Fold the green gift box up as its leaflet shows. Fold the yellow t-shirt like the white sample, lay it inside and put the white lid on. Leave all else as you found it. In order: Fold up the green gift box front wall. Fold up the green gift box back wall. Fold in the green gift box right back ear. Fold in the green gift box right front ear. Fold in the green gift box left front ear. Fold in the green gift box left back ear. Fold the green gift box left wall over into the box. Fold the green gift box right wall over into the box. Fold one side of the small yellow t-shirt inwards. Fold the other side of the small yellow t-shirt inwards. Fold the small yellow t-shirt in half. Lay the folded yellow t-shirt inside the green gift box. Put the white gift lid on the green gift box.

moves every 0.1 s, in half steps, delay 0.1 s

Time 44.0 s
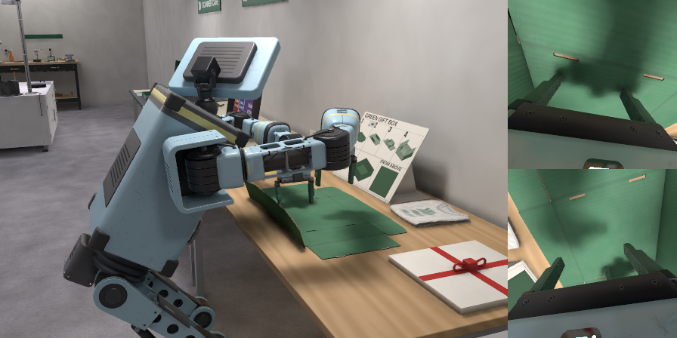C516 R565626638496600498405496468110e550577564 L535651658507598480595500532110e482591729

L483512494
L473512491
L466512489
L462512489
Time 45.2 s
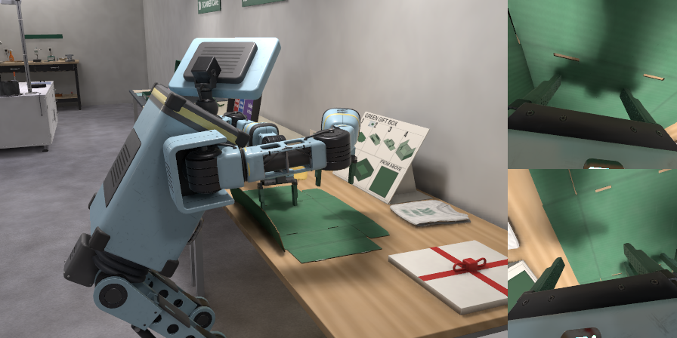C516 R565626638496600498405496468110e550577564 L520651653508598480595499532110e479592732

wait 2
L496514500
L496520500
L496524500
L496526500
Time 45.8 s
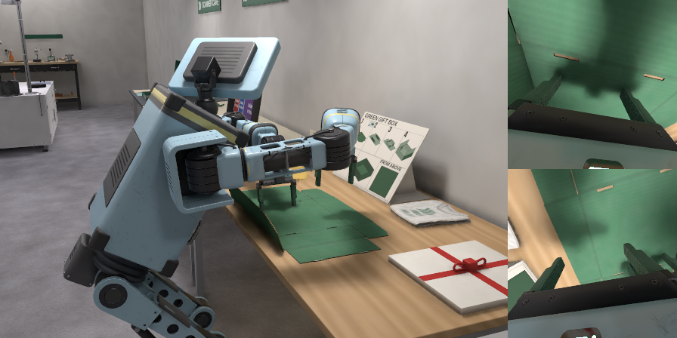C516 R565626638496600498405496468110e550577564 L519651653508598480595499532110e479592732

L496528500
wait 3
R505510507
R511522513
R515534518
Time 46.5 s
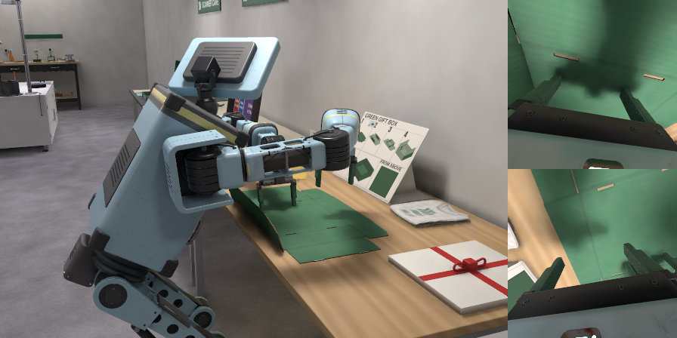C516 R566628638496600498405496468110e550578564 L519651653507598480595499532110e479593732

R519540523501498502500
R520544525
R522544524
R517546522
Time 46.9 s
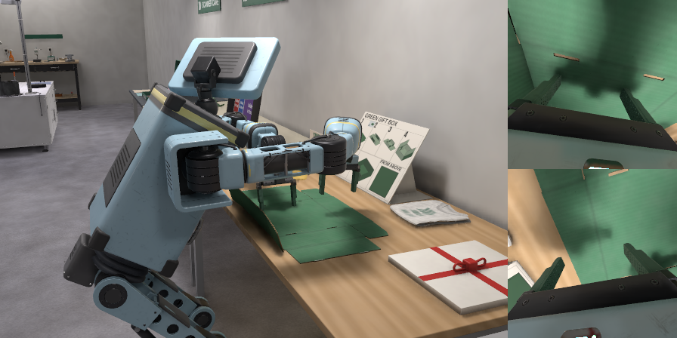C516 R569636643495600498406495467110e549583570 L519651653507598480595499532110e479593732

R513546519
R510544511e494516513
R506540504
R503534501
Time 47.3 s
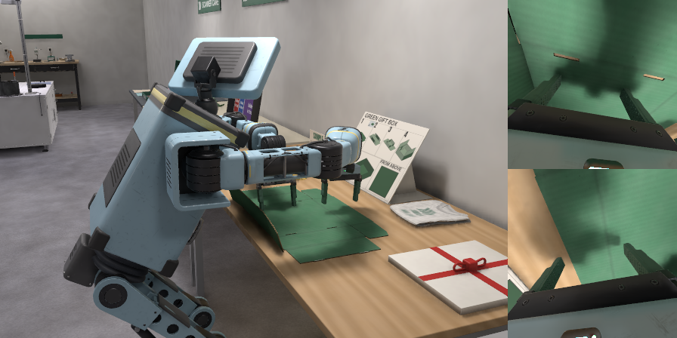C516 R572646646495600499406495467110e547587575 L519651653507598480595499532110e479593732

R503524501
R503512501
hold
hold
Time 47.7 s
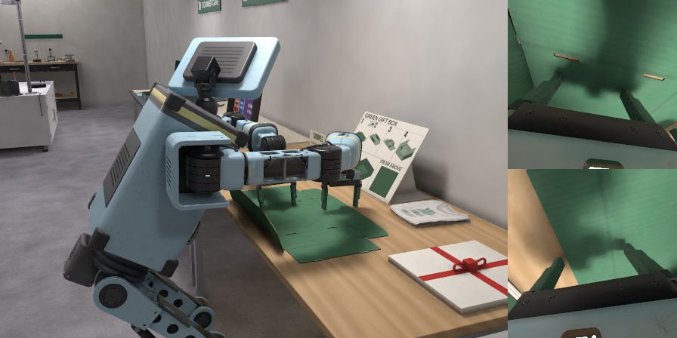C516 R572650646495600499406495467110e547590575 L519651653507598480595499532110e479593732

hold
hold
hold
R503502501
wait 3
R501504502
R501508502
hold
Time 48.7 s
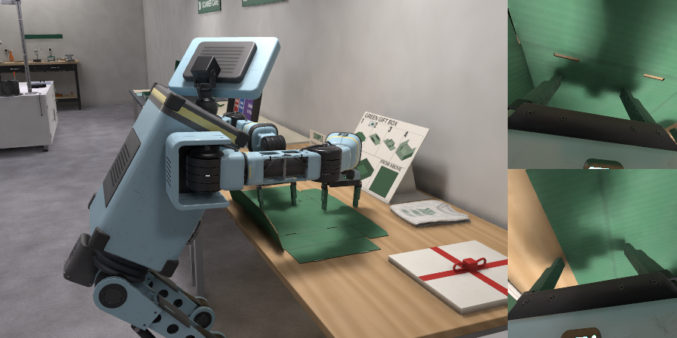C516 R572651646495600499406495467110e547590576 L519651653507598480595499532110e479593732

R502506499
R503506501
R503506501
hold
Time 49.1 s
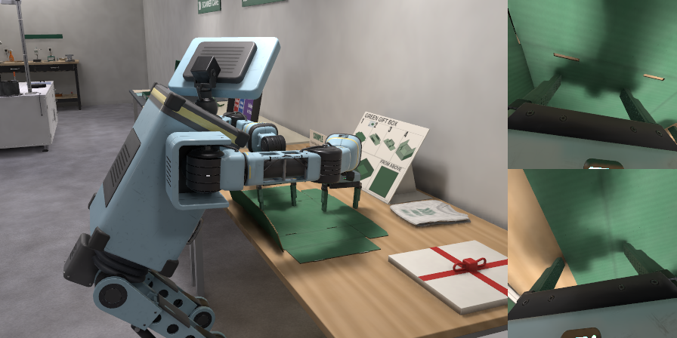C516 R572652646495600499406495467110e547591576 L519651653507598480595499532110e479593732

R500504500
hold
R503506501
hold
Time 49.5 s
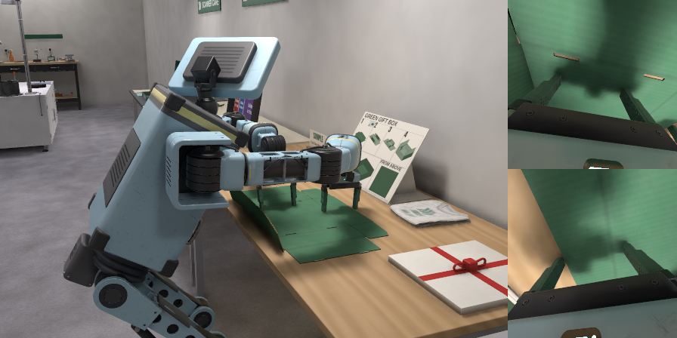C516 R572652646495600499406495467110e547591576 L519651653507598480595499532110e479593732

R503502501
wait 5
R500502500
R497502499
R493502498
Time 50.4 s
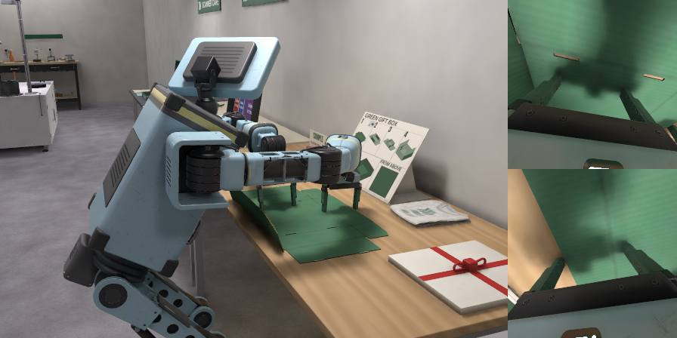C516 R572652646496600499406495467110e547591575 L519651653507598480595499532110e479593732

R493502498
R493502498
R493502498
R490502497
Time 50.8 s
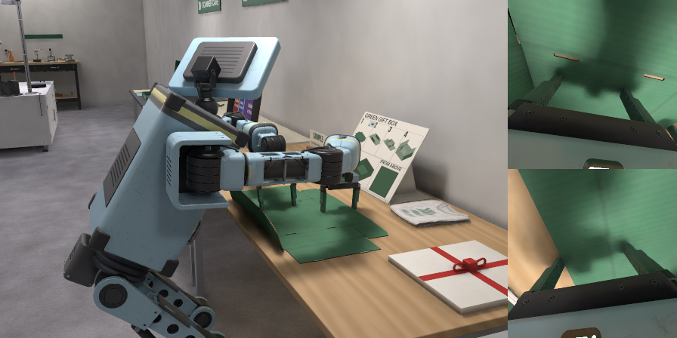C516 R571652646496600499406496467110e547591574 L519651653507598480595499532110e479593732

L496528500
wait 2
R492502501
R489502500
R489500500
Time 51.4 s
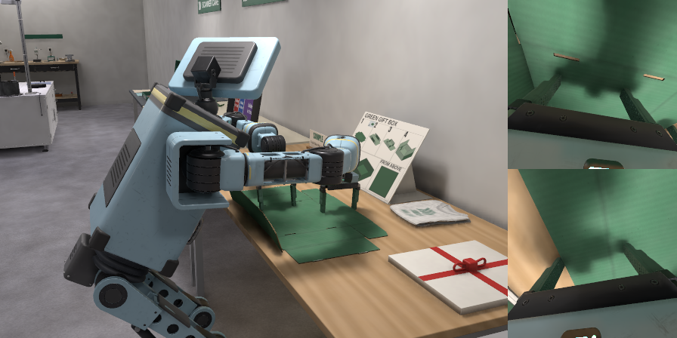C516 R571652645497600499406497467110e548591573 L519651653507598480595499532110e479593732

R489496500
R490492502
R490490502
R490488502
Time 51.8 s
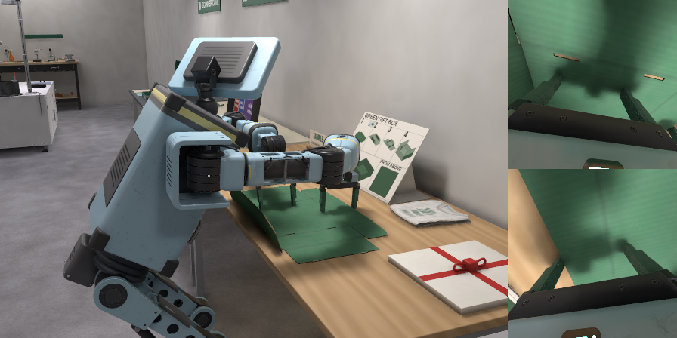C516 R570651645497600499406497467110e548591573 L519651652507598480595499531110e479592732

R487484500
R487482500
R485482499
R485482499
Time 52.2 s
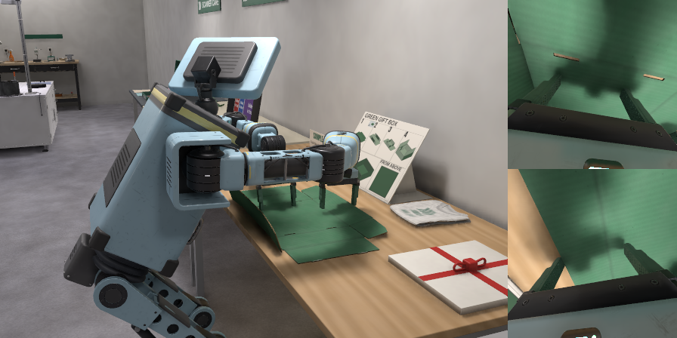C516 R570648645497600499406497467110e548589572 L519651652507598480595499531110e479592732

R483482500
R483484500
R483488500
R485494501
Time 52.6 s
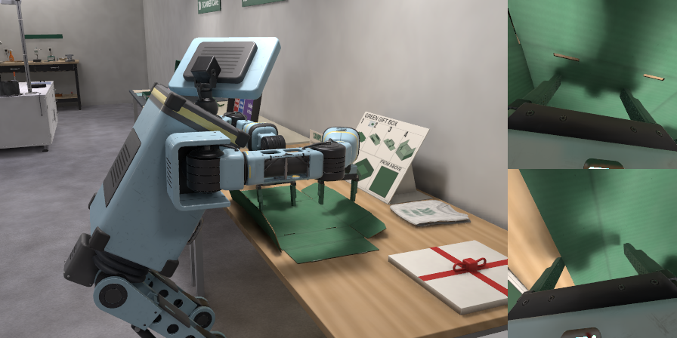C516 R569644644497600499405497467110e549587571 L519651652507598480595499531110e479592732

hold
hold
hold
R485496501500496504500
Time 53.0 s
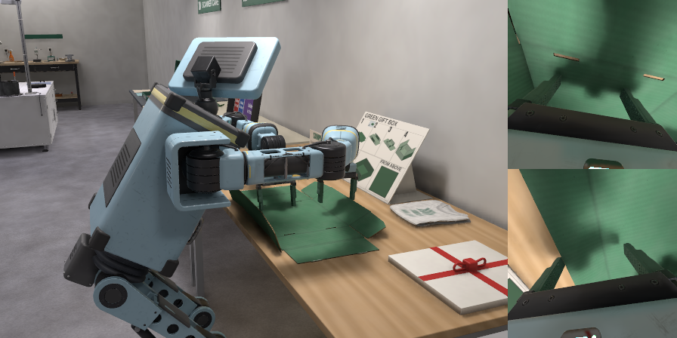C516 R568643644497600499405497468110e549587571 L519651652507598480595499531110e479592732

R485492499
R488498502
R495508504
R502518506
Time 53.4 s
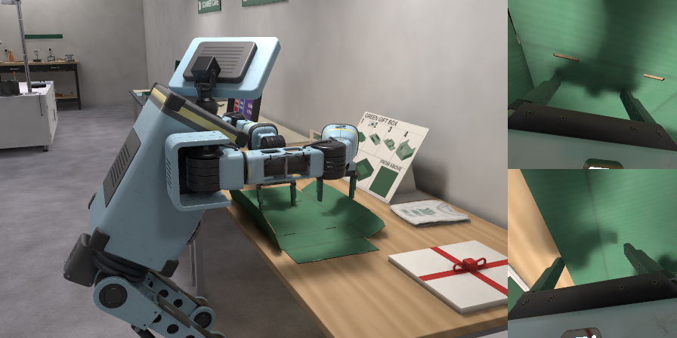C516 R568642644497600499406497467110e549586571 L519651652507598480595499531110e479593732

R507524508499498503500
R510528509
R514528508
R515528505
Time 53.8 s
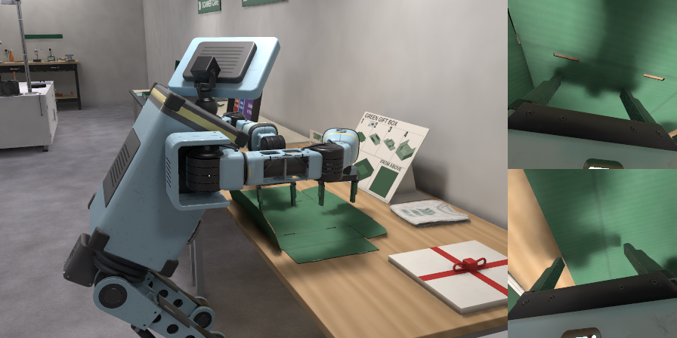C516 R570647645496600498406496466110e548589573 L519651652507598480595499531110e479593732

R512526504
R508522504
R505516502
hold
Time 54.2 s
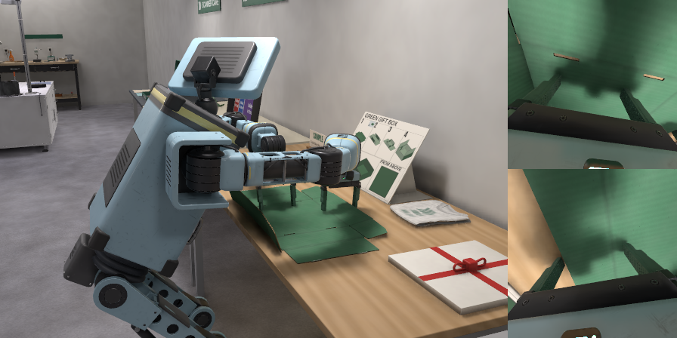C516 R571652646496600498406496466110e547592575 L519651652507598480595499531110e479593732

hold
hold
R496502500e502494495
R490502497e504494492
